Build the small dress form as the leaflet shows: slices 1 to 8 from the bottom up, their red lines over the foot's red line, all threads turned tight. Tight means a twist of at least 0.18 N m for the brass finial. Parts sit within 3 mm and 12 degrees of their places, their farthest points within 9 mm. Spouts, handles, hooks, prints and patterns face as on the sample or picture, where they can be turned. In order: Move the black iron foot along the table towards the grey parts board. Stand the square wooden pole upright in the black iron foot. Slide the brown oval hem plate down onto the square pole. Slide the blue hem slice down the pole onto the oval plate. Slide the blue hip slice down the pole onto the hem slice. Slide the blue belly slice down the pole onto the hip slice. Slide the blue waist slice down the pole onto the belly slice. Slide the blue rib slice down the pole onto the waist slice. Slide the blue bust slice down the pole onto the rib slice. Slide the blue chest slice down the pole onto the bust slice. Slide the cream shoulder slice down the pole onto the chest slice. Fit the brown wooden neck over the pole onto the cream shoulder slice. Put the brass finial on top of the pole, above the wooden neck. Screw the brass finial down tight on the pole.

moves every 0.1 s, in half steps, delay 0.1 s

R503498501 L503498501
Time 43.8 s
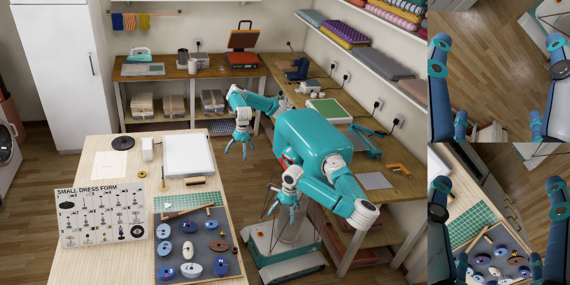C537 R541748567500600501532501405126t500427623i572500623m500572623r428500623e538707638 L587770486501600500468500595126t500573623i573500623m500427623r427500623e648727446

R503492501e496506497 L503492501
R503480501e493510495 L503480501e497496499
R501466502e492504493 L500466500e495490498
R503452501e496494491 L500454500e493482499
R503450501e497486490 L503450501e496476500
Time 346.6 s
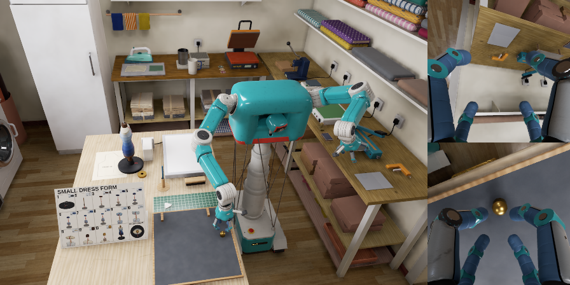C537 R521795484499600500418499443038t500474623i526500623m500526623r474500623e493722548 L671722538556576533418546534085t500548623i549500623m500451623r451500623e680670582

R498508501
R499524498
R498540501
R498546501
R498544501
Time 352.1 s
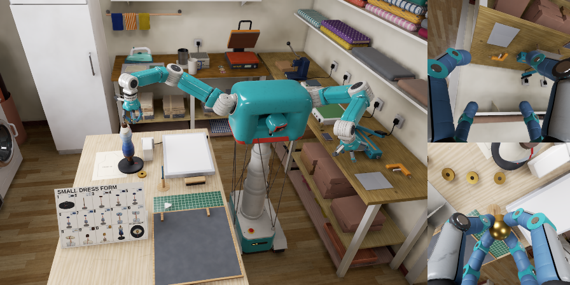C537 R405722587499600500593500537017t500485622i517500622m500516622r486500622e451683641 L671722538556576533418546534085t500548623i549500623m500451623r451500623e679670582

Ri459501461m502458460r539501462
R502498499i459501461m502458460r539501462
Ri459501461m502458460r539501462
R500498500t501530476i459501461m502458460r539501462
Rt501530476i459501461m502458460r539501462
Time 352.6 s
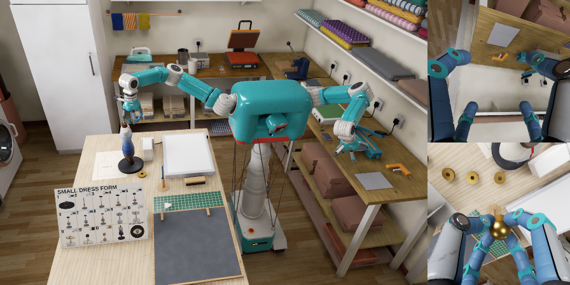C537 R405722587499600500593500537017t500485622i517500622m500516622r486500622e451683641 L671722538556576533418546534085t500548623i549500623m500451623r451500623e679670582

Rt501530476i459501461m502458460r539501462
R500498500t501530476i459501461m502458461r539501463 B496500499
Rt501530476i459501461m502458461r539501463 B485500499
R500496504t501530476i459501461m502458461r539501463 B469500499
Rt501530476i459501461m502458461r539501463 B457500499
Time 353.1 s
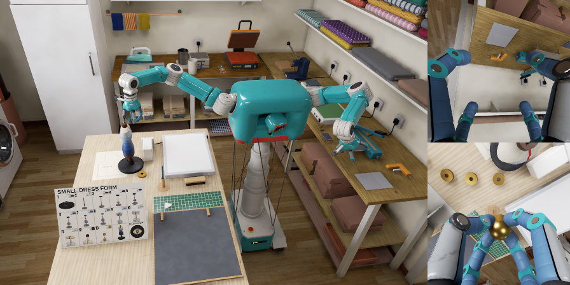C537 R405723592499600501593500537017t500485622i517500622m500516622r486500622e450683648 L670723543556576533418546534085t500548623i549500623m500451623r451500623e678670589

Rt501530476i459501461m502458461r539501463 B450500499
Rt501530476i459501461m502458460r539501463 L500496504 B451500499
Rt501530476i459501461m502458460r539501463 B458500499
Rt501530476i459501461m502458460r539501463 B471500499
Rt501530476i459501461m502458460r539501463 B487500499
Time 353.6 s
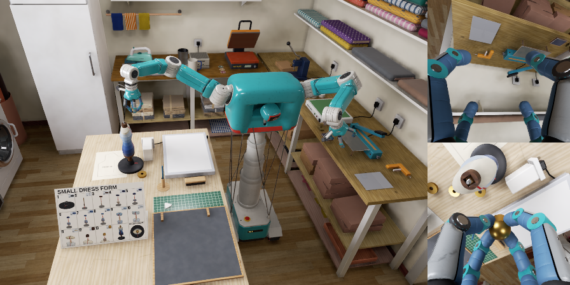C537 R400722616499600500593500537017t500485622i517500622m500516622r486500622e446683670 L666722568556576532418546534085t500548623i549500623m500451623r451500623e675670611

Rt501530476i459501461m502458460r539501463
Rt501530476i459501461m502458460r539501463
Rt501530476i459501460m502458460r539501463
Rt501530476i459501460m502458460r539501463
Rt501530476i459501460m502458460r539501463
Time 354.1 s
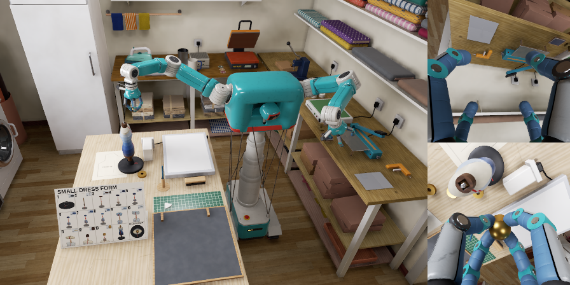C537 R400722617499600500593500537017t500485622i517500622m500516622r486500622e446683671 L666722568556576533418546534085t500548623i549500623m500451623r451500623e674670612

Rt501530476i459501460m502458460r539501463
Rt501530476i459501460m502458460r539501463
Rt501530476i459501460m502458460r539501463
Rt501530476i459501460m502458460r539501463
R498498501t501530476i459501460m502458460r539501463
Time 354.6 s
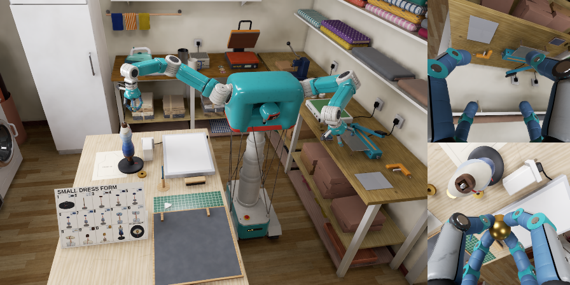C537 R400723617499600500593500537017t500485622i517500622m500516622r486500622e446683671 L666722568556576533418546534085t500548623i549500623m500451623r451500623e674670612

R493502495t501530476i459501460m502458460r539501463
R483508488t501530476i459501460m502458460r539501463
R467516478t501530476i459501460m502458460r539501463
R456524470t501530476i459501460m502458460r539501463
R454526467t501530476i459501460m502458460r539501463
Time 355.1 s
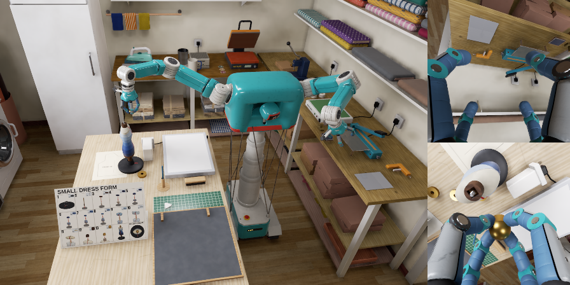C537 R394726612500600500593500537017t500485622i517500622m500516622r486500622e443684663 L666722568556576533418546534085t500548623i549500623m500451623r451500623e674670612

R461524470t501530476i459501460m502458460r539501463
R471520481t501530476i459501460m502458460r539501463
R482514491t501530476i459501460m502458460r539501463
R491512496t501530476i459501460m502458460r539501464
R497512499t501530476i459501460m502458460r539501464
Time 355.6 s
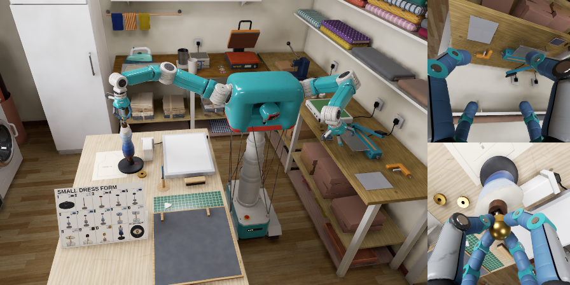C537 R387732607500600501593500537017t500485622i517500622m500516622r486500622e441687654 L666722567556576533418546534085t500548623i549500623m500451623r451500623e674670612

R498510501i458501460m502458460r539501464
R501508502i458501460m502458460r539501464
R501506502t501530477i458501460m502458460r539501464
Rt501530477i458501460m502458460r539501464
Ri458501460m502458460r539502464
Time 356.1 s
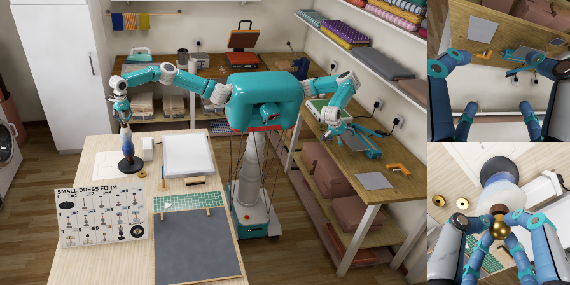C537 R387735607499600501593500537017t500485622i517500622m500516622r486500622e441687654 L666722567556576533418546534085t500548623i549500623m500451623r451500623e674670612

Ri458501460m502458460r539502464
Ri458501460m502458460r539502464
Rt501530477i458501460m502458460r539502464
Rt501530477i458501460m502458460r539502464
Rt501530477i458501460m502458460r539502464
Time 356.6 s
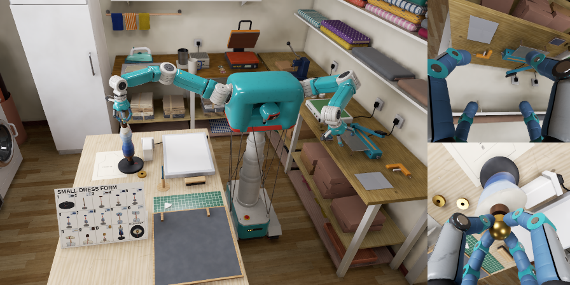C537 R387735607499600500593500537017t500485622i517500622m500516622r486500622e441687654 L666722567556576533418546534085t500548623i549500623m500451623r451500623e674670612

Rt501530477i458501460m502458460r539502464
R500498504t501530476i458501459m502458459r539502464
Rt501530476i458501459m502458459r539502464
Rt501530476i458501459m502458459r539502464
Rt501530476i458501459m502458459r539502464
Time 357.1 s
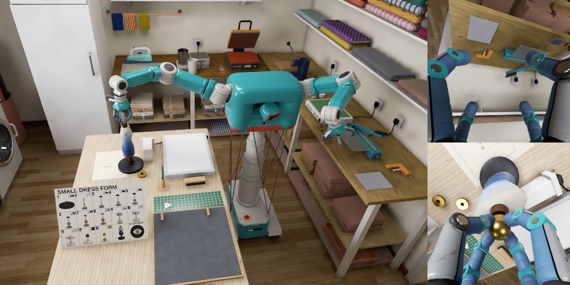C537 R387735607499600500593500537017t500485622i517500622m500516622r486500622e441687655 L666722567556576533418546534085t500548623i549500623m500451623r451500623e674670612

Rt501530476i458501459m502458459r539502464
R500498500500524500500t501530476i458501459m502458459r539502464
R500498500500562500500t501530476i458501459m502458459r539502464
R500498500500586500500t501530476i458501459m502458459r539502464
R501500502499592498500t501530476i458502459m502458459r539502464
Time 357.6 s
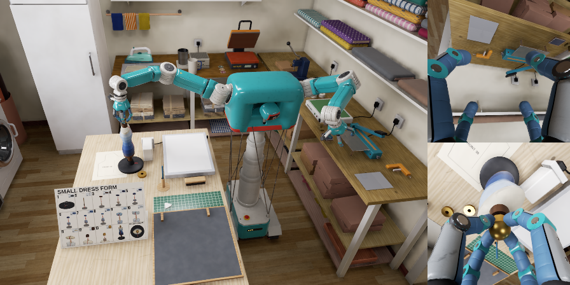C537 R387735607499600501600501500017t500485622i517500622m500516622r486500622e442687654 L666722567556576533418546534085t500548623i549500623m500451623r451500623e674670612

R501500502499592498500t501530476i458502459m502458459r538502464
R499500503500594500500t501530476i458502459m502458459r538502464
R499500503500594500500t501530476i458502459m503458460r538502464
R501500502500592500500t501530476i458502459m503458460r538502464
R500502500500592500500t501530477i458502460m503458460r538502465
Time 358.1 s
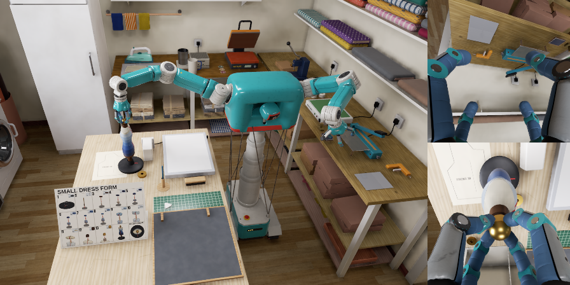C537 R387736607499600501566501425017t500485622i517500622m500516622r486500622e442686654 L666722567556576533418546534085t500548623i549500623m500451623r451500623e674670612

R500502500499594498500t501530477i459502460m503458460r538502465
R498500501499594498500t501530477i458502460m503458460r538502465
R498500501500594500500t501530477i458502459m503458460r538502465
R500500500500594500500t501530477i458502460m503458460r538502465
R501500502499594498500t501530477i459502460m503458460r538502465
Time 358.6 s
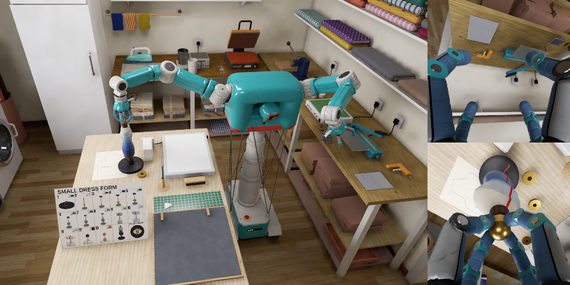C537 R387736607499600501485500401017t500485622i517500622m500516622r486500622e442684654 L666722567556576533418546534085t500548623i549500623m500451623r451500623e674670612

R500500500499594498500t501530477i458502460m503458460r538502465
R498500501500594500500t501529477i458502459m503458460r538502465
R498500501500594500500t501530477i458502460m503458460r538502465
R499500503499592498500t501530477i459502460m503458460r538502465
R500500500499594498500t501529477i459502460m503458459r538502465
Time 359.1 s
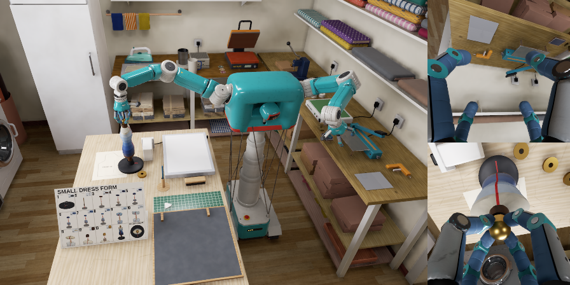C537 R387736607499600501415500447017t500485622i517500622m500516622r486500622e443683653 L666722567556576533418546534085t500548623i549500623m500451623r451500623e674670612

R498500501500594500500t501529477i459502460m503458460r538502465
R498500501500594500500t501530477i458502459m503458459r538502465
R501500502499594498500t501530477i458502459m503458459r538502465
R501500502497594499500t501529477i459502460m503458460r538502465
R498500501498594501500t501529477i459502460m503458460r538502465
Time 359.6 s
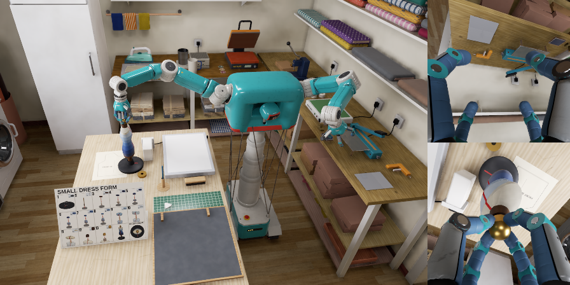C537 R387736607500600500405499530017t500485622i517500622m500516622r486500622e443682653 L666722567556576533418546534085t500548623i549500623m500451623r451500623e674670612

R498500501500594500500t501530477i459502460m503458460r538502466
R498500501499594498500t501530477i458502459m503458459r538502465
R498502501499594498500t501529477i458502459m503458459r538502465
R498500501500594500500t501529477i459502459m503458460r538502465
R498500501500594500500t501529477i459502460m503458461r538502466
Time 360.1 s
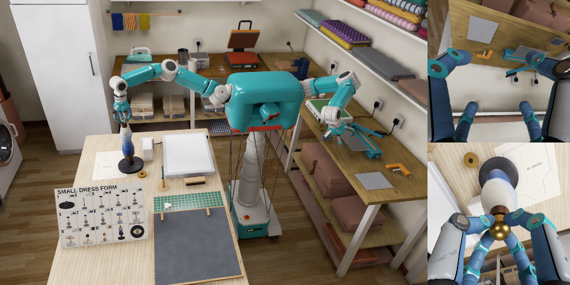C537 R387736607499600501460499592017t500485622i517500622m500515622r486500622e444681651 L666722567556576533418546534085t500548623i549500623m500451623r451500623e674670612

R498500501500594500500t501530477i459502460m503458460r538502466
R501500502498594501500t501529477i458502459m503458459r538502465
R499500503498592501500t501529477i458502459m503458460r538502466
R499500503499576498500t501529477i459502460m503458460r538502466
R498500501500540500500t501529477i459502460m503458460r538502466
